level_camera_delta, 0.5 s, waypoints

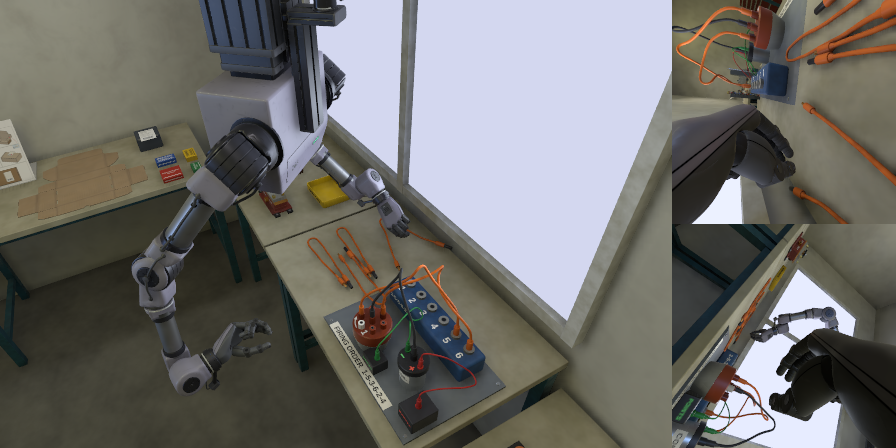R -250 1024 759, 100 -2 3, -3 -14 99, 25, tips 15 26 124, 22 67 125, 5 67 125, -11 40 66, -27 38 60. L 181 1081 1240, 64 76 4, -4 -2 100, 4, tips 15 -37 124, 21 -57 125, 5 -56 126, -11 -40 67, -27 -38 59. Base. Camera 1983, -4 64 77, 100 6 0

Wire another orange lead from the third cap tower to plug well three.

R500500500500500500501t500499500i500500500m500499500r500500499l500500499 L500500500500500500501t500499500i500500500m500500500r500500500l500500500 B500499390
